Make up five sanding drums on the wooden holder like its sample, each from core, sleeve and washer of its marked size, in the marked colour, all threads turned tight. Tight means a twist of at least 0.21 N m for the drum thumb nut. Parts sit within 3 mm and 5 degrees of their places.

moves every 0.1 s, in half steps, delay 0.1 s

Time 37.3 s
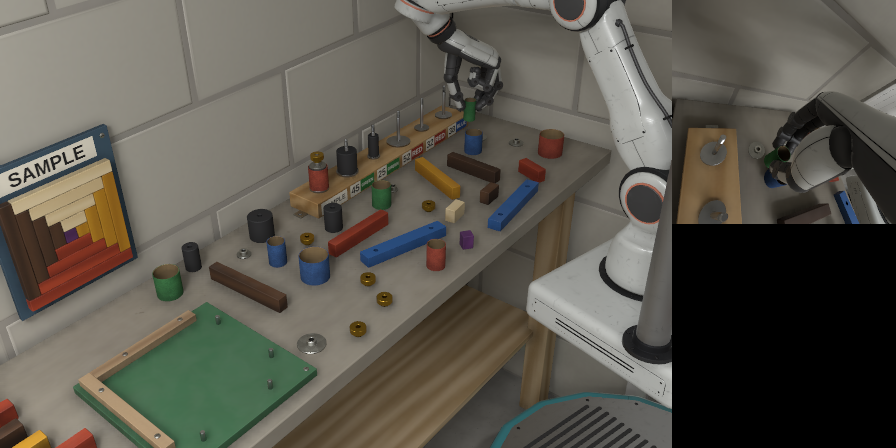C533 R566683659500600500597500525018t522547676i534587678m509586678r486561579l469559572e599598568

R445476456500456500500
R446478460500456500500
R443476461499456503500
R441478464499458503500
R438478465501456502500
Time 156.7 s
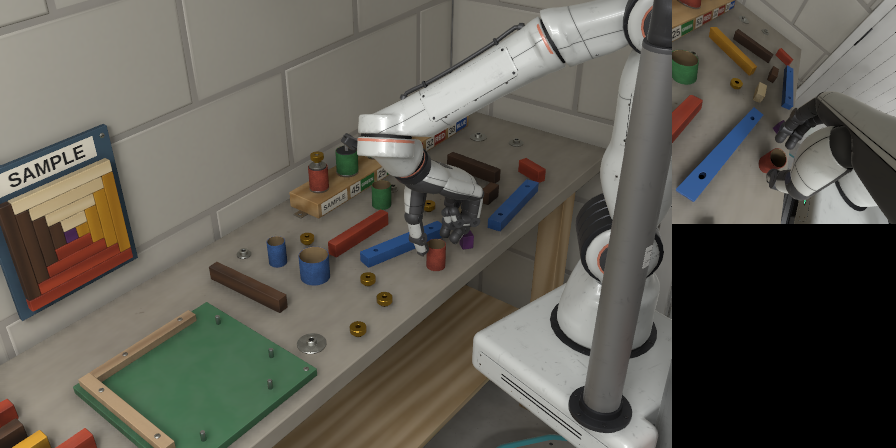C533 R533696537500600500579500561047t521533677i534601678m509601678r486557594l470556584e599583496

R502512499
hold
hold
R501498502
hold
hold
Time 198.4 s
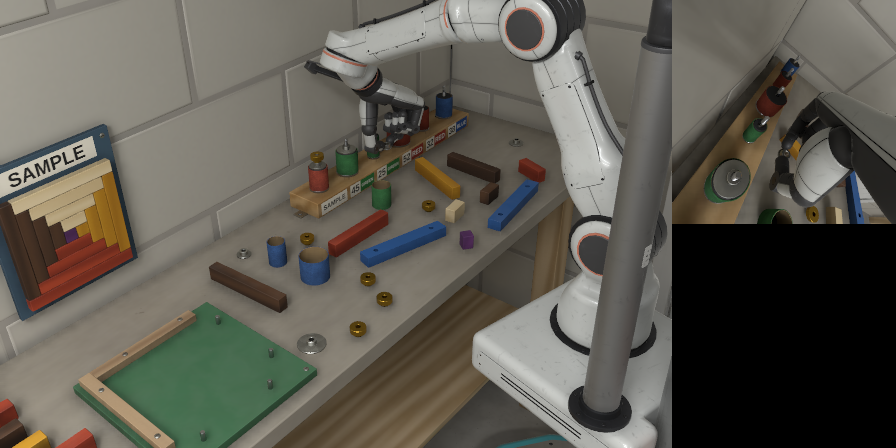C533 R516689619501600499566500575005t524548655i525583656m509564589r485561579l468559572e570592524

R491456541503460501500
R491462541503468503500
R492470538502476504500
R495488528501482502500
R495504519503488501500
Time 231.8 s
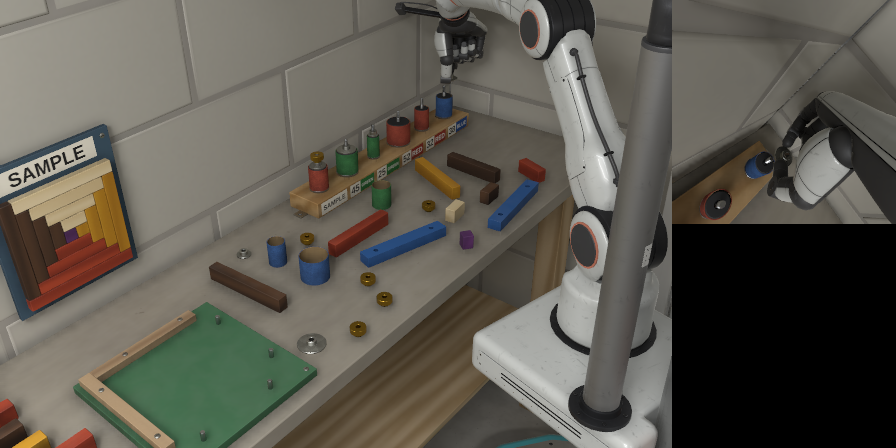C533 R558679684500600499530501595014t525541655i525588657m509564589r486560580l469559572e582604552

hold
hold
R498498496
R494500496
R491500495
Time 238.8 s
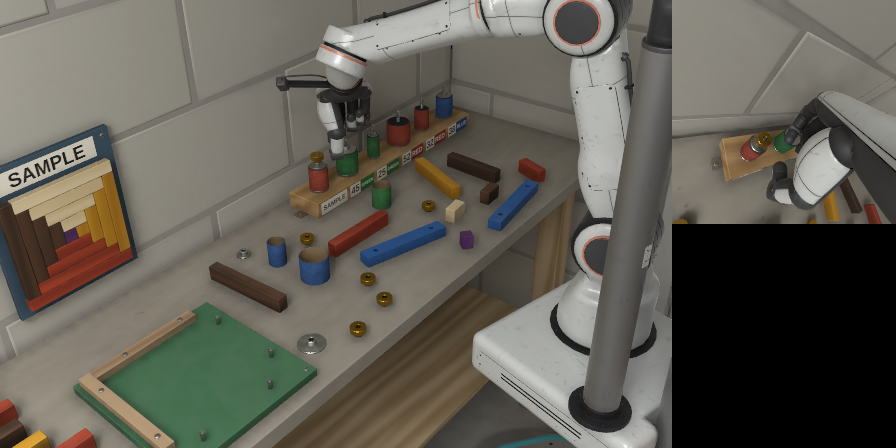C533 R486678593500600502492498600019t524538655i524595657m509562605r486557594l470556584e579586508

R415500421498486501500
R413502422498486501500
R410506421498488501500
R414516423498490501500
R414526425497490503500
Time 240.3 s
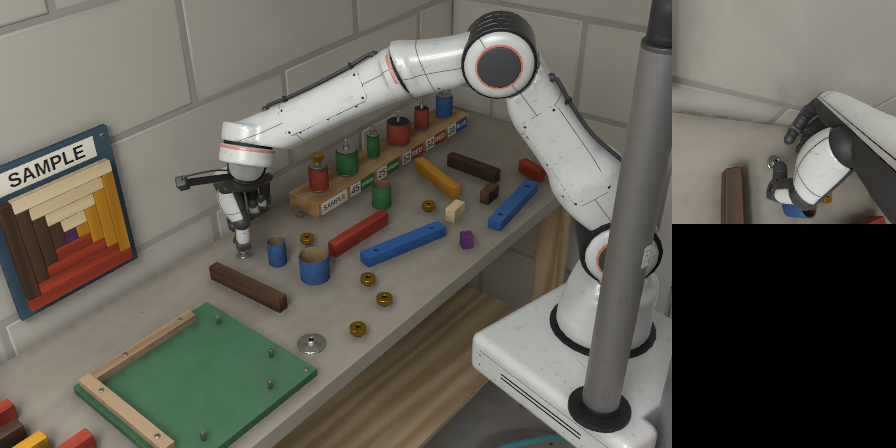C533 R441700553500600500470500595019t524538655i524595657m509562605r486557594l470556584e550598505

hold
hold
hold
R504498500
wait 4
R507500501
R508502503
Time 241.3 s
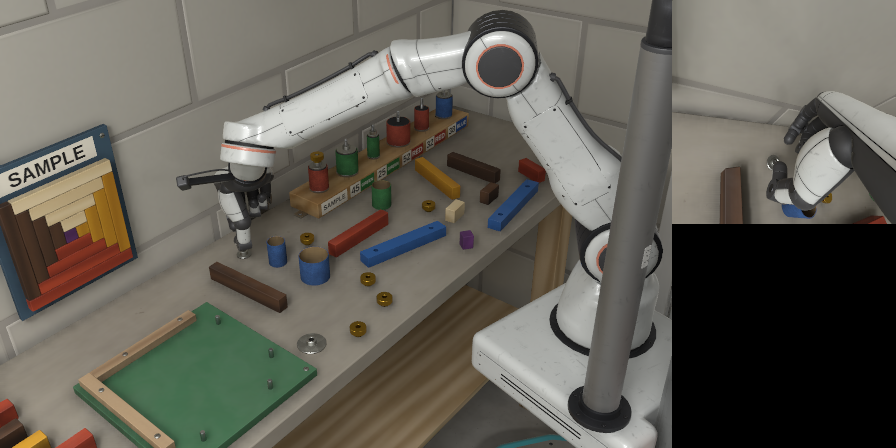C533 R441700553500600500470500596019t524538655i524595657m509562605r486557594l470556584e551598505

R507504501
R504508500
R503508501
R503508501
R504508498
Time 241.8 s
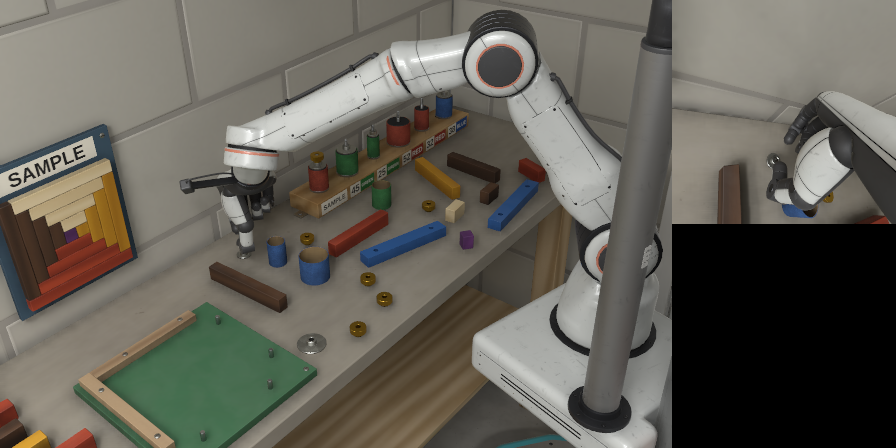C533 R442703554500600500470500595019t524538655i524595657m509562605r486557594l470556584e551598505

R504510498
R502510499
R503510501
R503508501
R502508499
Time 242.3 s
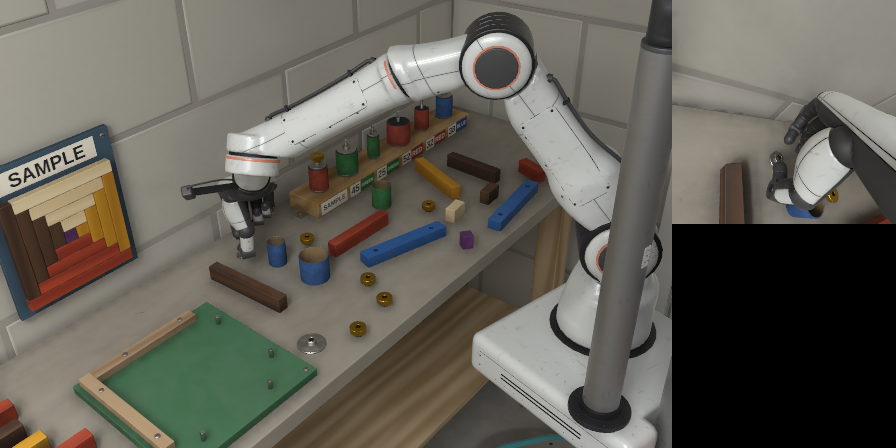C533 R442706554500600500470500596019t524538655i524595657m509562605r486557594l470556584e550598506

R504508498
R504510498
R502508499
R502508499
R502508499
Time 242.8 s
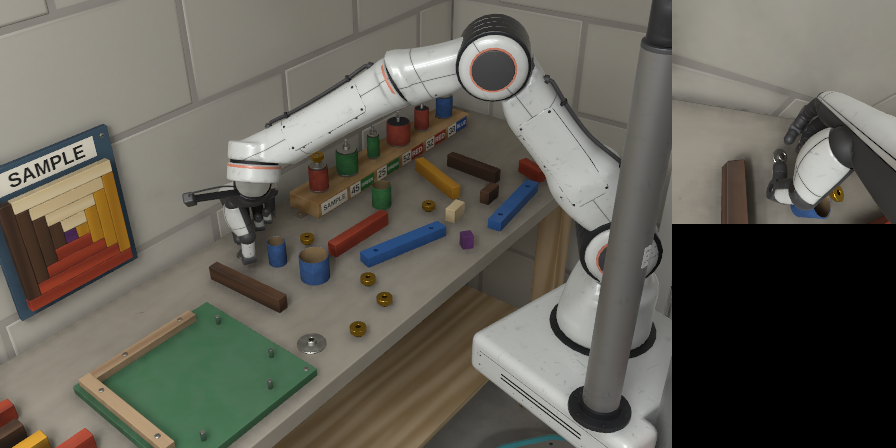C533 R442709554500600500470500596019t524538655i524595657m509562605r486557594l470556584e549599506

R503508501
R503508501
R502508499
R502498499
Ri500501500
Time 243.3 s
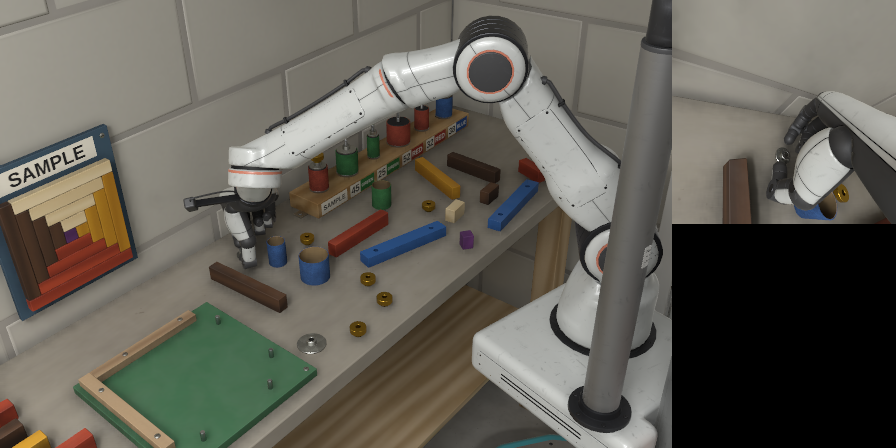C533 R442711554499600500470500596019t524538655i524595656m509562605r486557594l470556584e548600506

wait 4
Rt500501499
Rt500506499i500495500
hold
Rt500504500
Ri501495500
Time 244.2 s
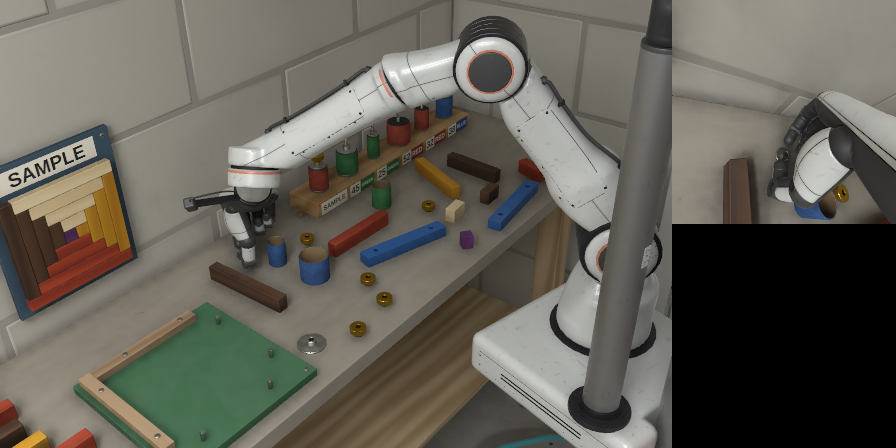C533 R442711554500600500470500596014t524542654i524592656m509562605r486557594l470556584e548600506

Rt500501500
Rt500502500i501495500
Rt500503500i500495500
Rt500499500i499500500
Rt500502498i500497498m500500499r500501499l500500499
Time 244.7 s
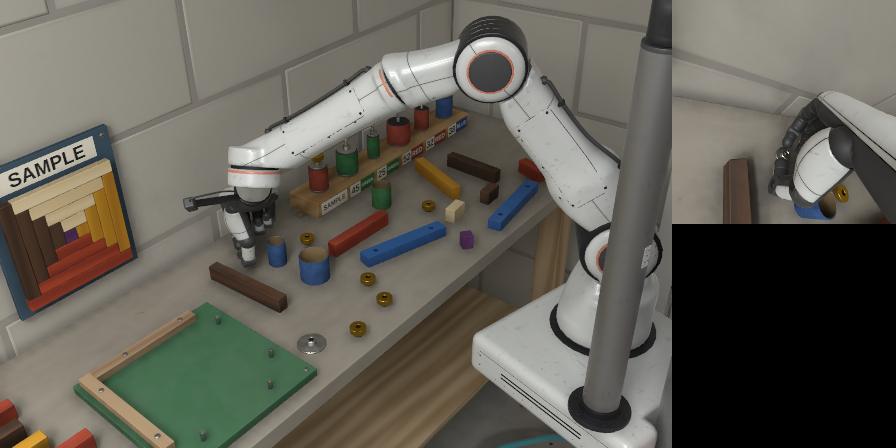C533 R442711554500600500470500596009t525544655i525587657m509562605r486557594l470556584e548600506

Rt500506497i501494497m500500495r500500496l501500496
R504500498t501508497i502492496l501501496
Ri501493497m500500495r500500496l501501496
R502500499t500509497i501491497m500500496r500500496l501501496
Rm500500496r500500496
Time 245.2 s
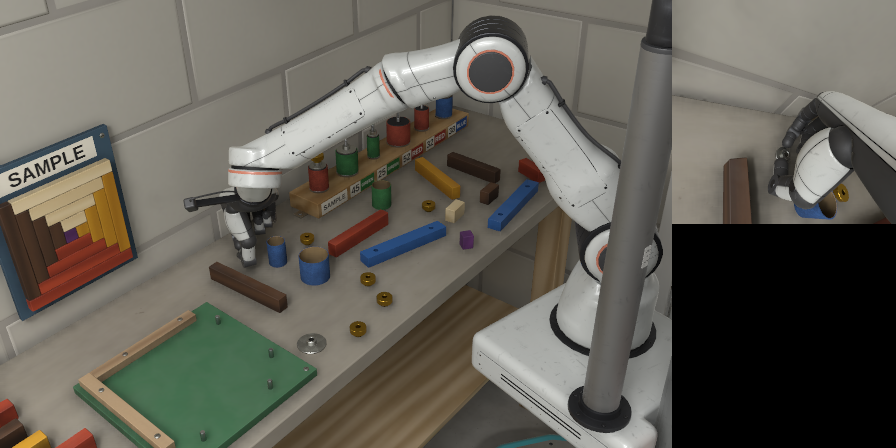C533 R442711554500600500470500596010t525544654i525587656m509562600r486557590l470556580e548600506

Rm500500496r500501496l500501497
Rm500500496r499501496l500501497
Rm500500496r499501496l500501497
Rm500500496r499501496l500501497
hold
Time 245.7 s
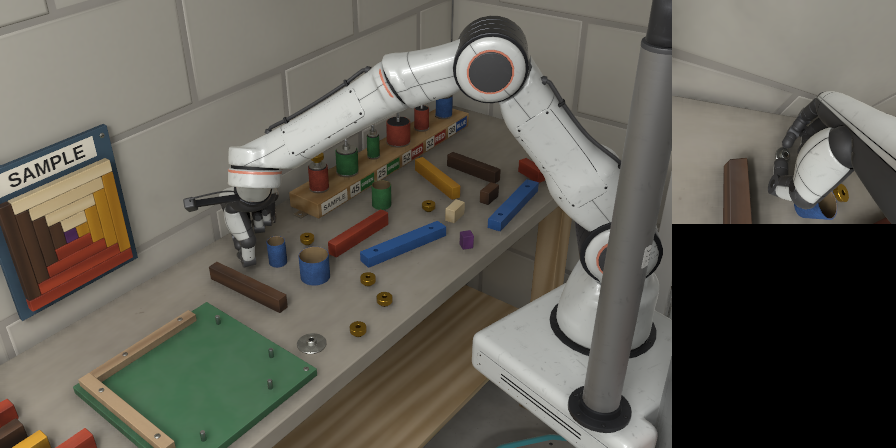C533 R442711554500600500470500596010t525543655i525587657m509562593r486557583l470558575e548600506

Rm500501497r500502498l500501498
hold
hold
Rm500501499r499502499
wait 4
R502490499
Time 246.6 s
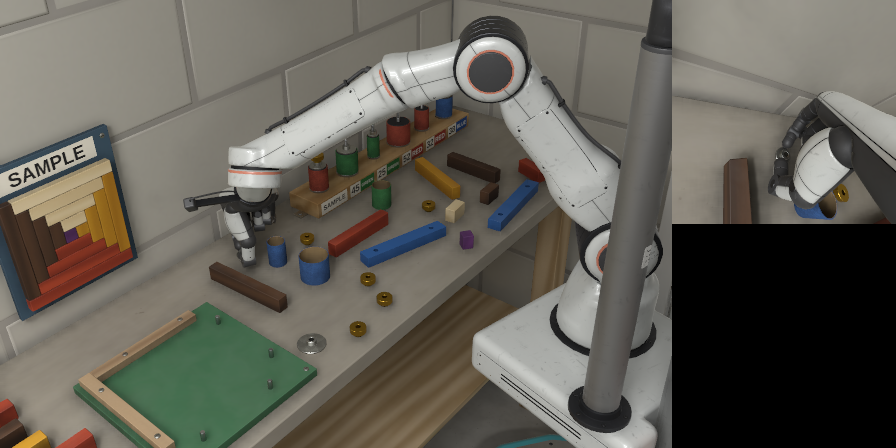C533 R442711554500600500470500596010t525543655i525587657m509564589r485561580l469559572e548600506

R502482499
R503472501
R504466500
R505456502500502500500
R506446504
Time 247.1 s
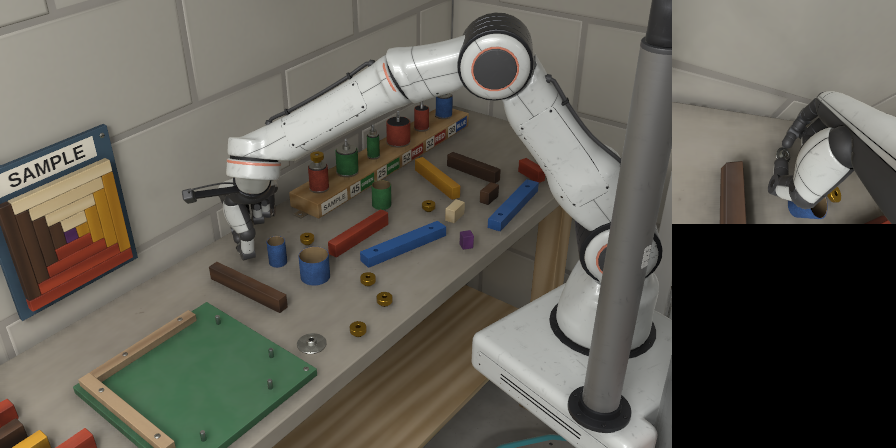C533 R442706554500600500470500595010t525544655i525587657m509564589r485561580l469559572e550598506

R510430509500504500500
R516416517500506500500
R530410531499508498500
R543414547499508498500
R559428562500510500500
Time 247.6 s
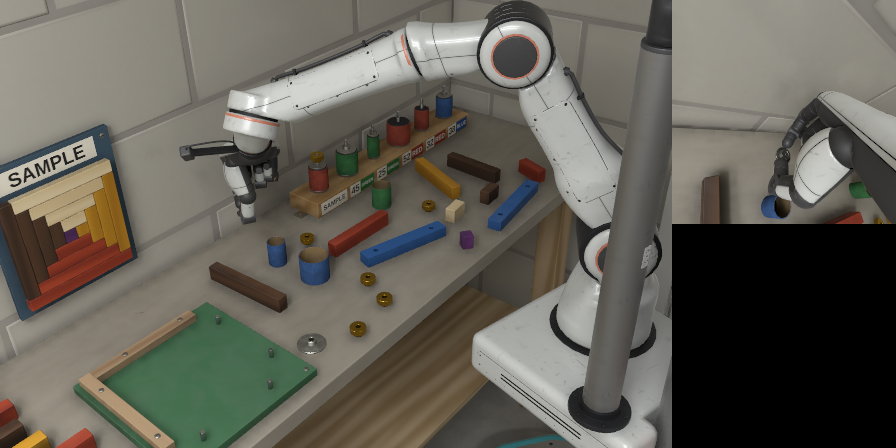C533 R446687558500600500475500597010t525544655i525587657m509564589r485561580l469559572e557594505

R568450574500512500500
R575472581499514498500
R581486590501514497500
R581498590502514499500
R580500588502514499500
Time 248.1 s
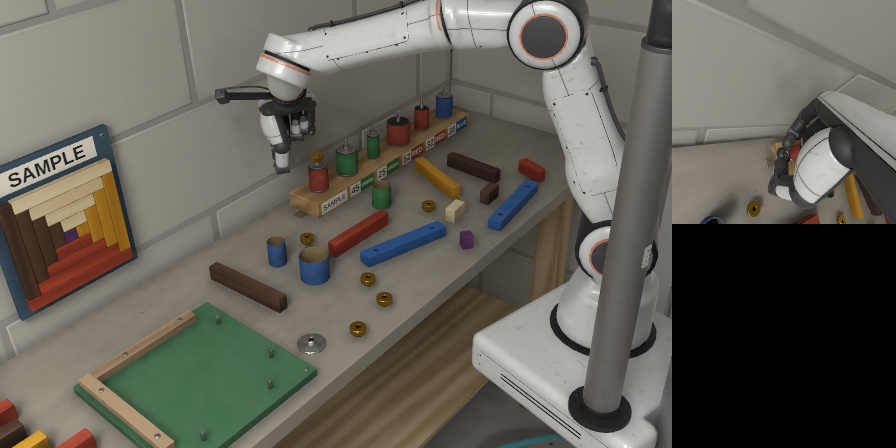C533 R464675579500600500486500599010t525544655i525587657m509564589r485561580l469559572e568589509

R582502587502516499500
R584502591502516499500
R583504589502516499500
R583502589502516499500
R580502588502516499500
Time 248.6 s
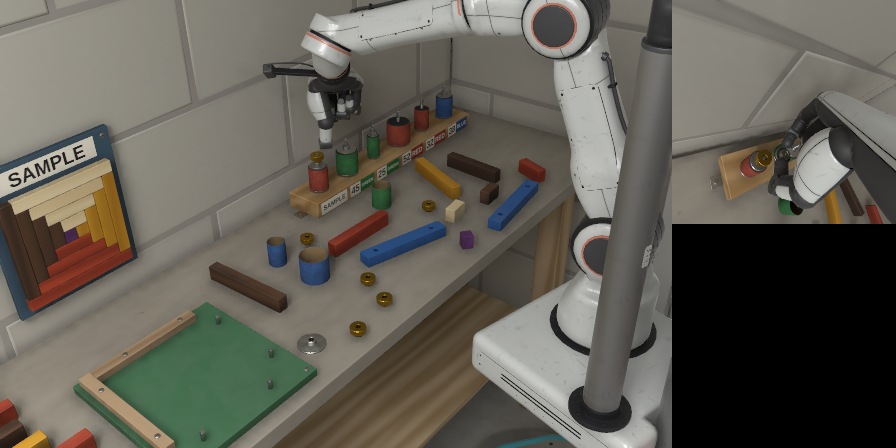C533 R486676604499600499500501600010t525544655i525587657m509564589r485561580l469559572e575588513

R580502588501516497500
R584504591501516497500
R581502590502514499500
R584502591504514498500
R581502590504514498500
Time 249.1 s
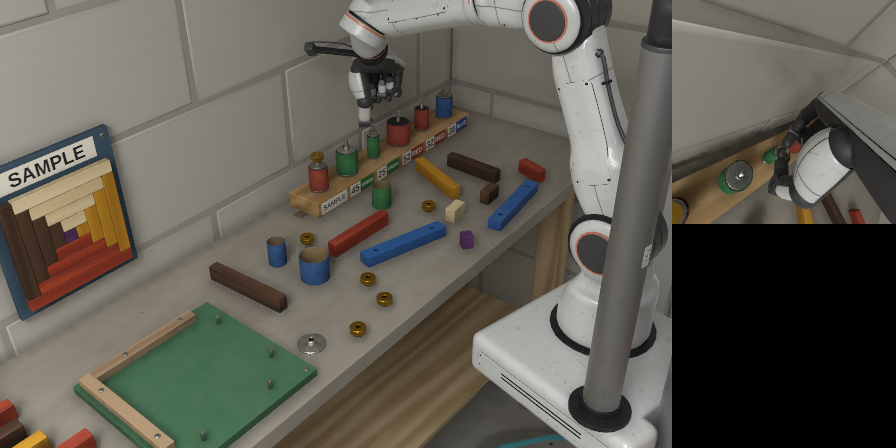C533 R511677631500600499516501599010t525544655i525587657m509564589r485561580l469559572e577590523

R581502590502514499500
R580502588502512499500
R579502584504510500500t500508497i502491495
R571502576504508500500
R560500566504506498500
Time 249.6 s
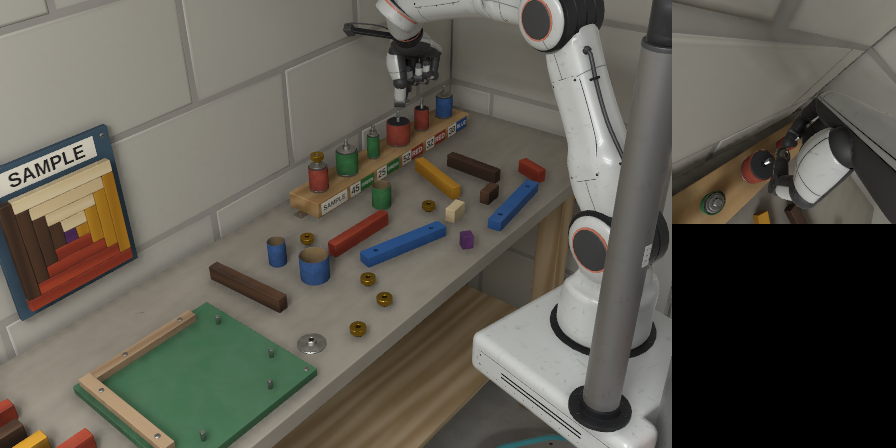C533 R530678653500600499526501597010t525544655i525587657m509564589r485561580l469559572e578593532

R548502553502504499500
R536500539502504499500
R524500527
R511498511
hold
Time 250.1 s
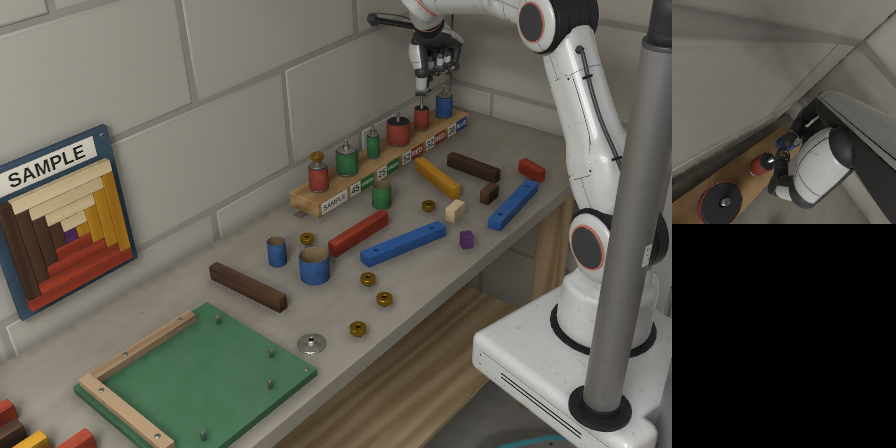C533 R542679667500600499530501595010t525543655i525586657m509564589r485561580l469559572e579597541

hold
hold
hold
hold
R499498498
R498498496
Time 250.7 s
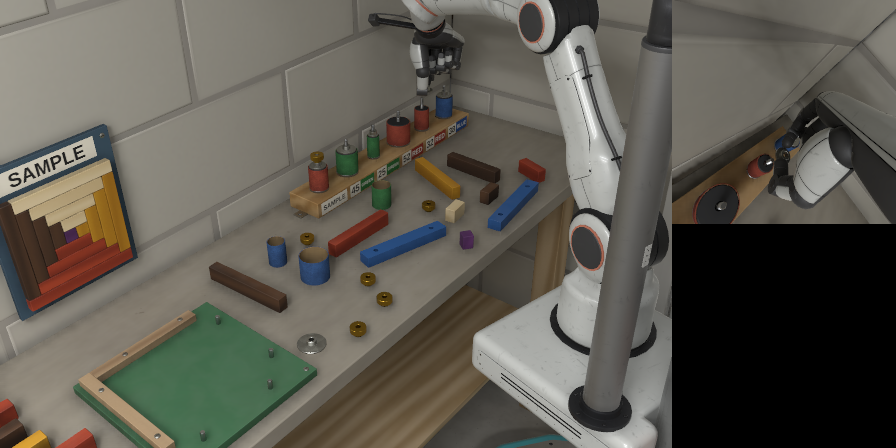C533 R543678667500600500530500595010t525543655i525586657m509564589r485561580l469559572e579597541

hold
hold
hold
R499498498
R497500497
R494502496
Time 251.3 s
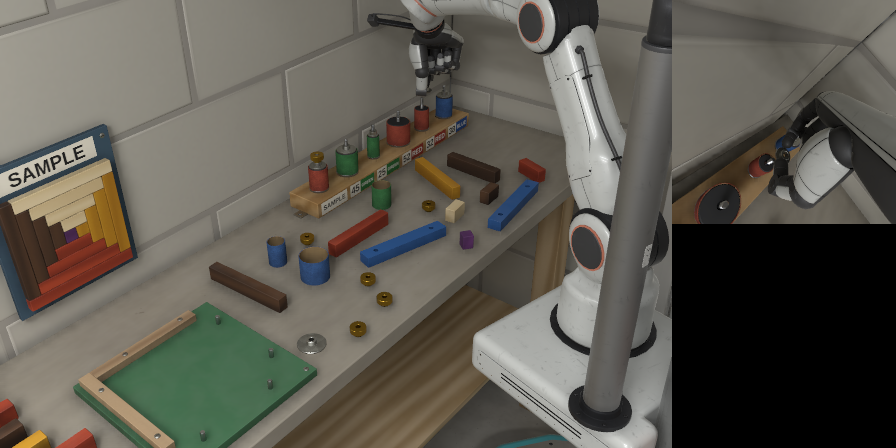C533 R542679667500600500530500595010t525543655i525586657m509564589r485561580l469559572e579597541

R493504494
R493504494
R497506497
R499506498
R499508498
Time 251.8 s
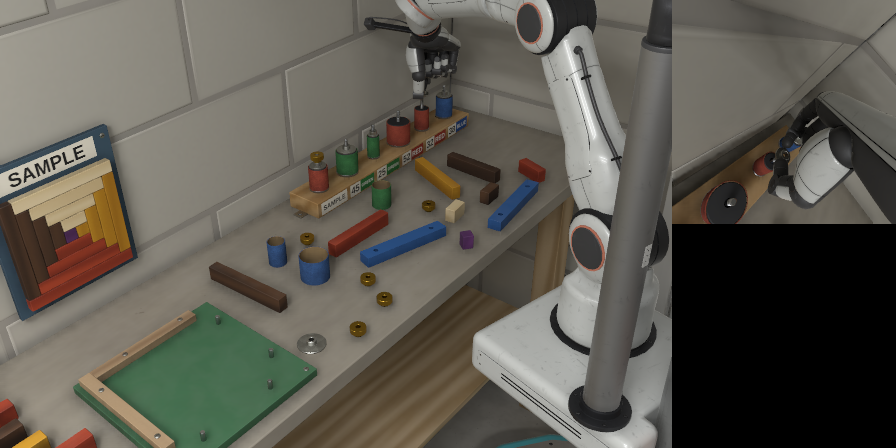C533 R541680666500600500530500595010t525543655i525586657m509564589r485561580l469559572e578598541

R499508498
R501508497
R502508499
R502508499t500509497
R502512499
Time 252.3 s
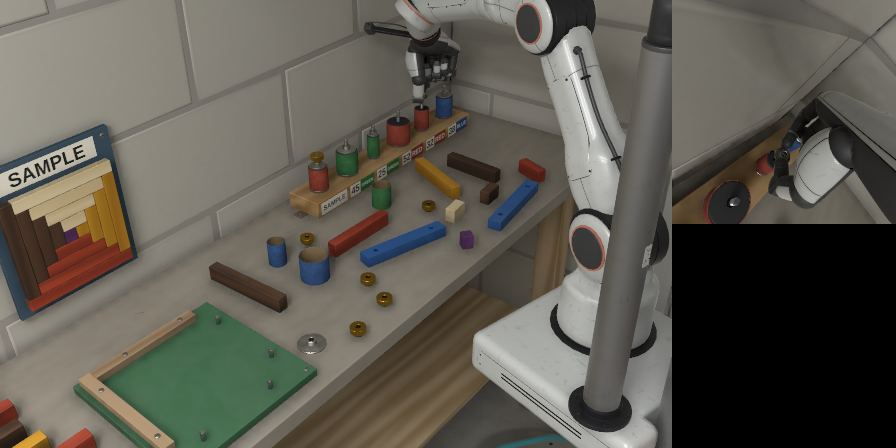C533 R540683666500600500530500595010t524544655i526585656m509564589r485561580l469559572e578598541

R502510499
R502508499
R502506499t502507497i501495498r500501499
R501508497t501506498i500496499
R501510497
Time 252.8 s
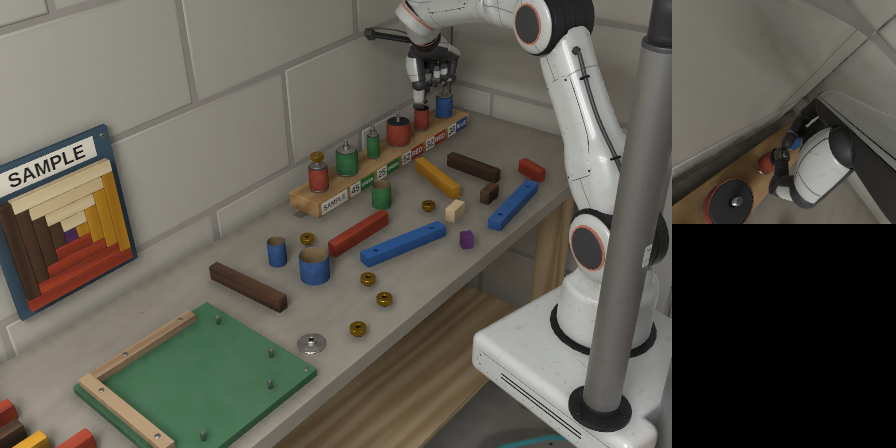C533 R541686666500600500530500595010t524544655i526585656m509564589r485561580l469559572e578598541

R502508499
R502508499t501505498i501497499m500500501r500500501l500500501
R502508499m500500502
R500510500i501496498
R500506500
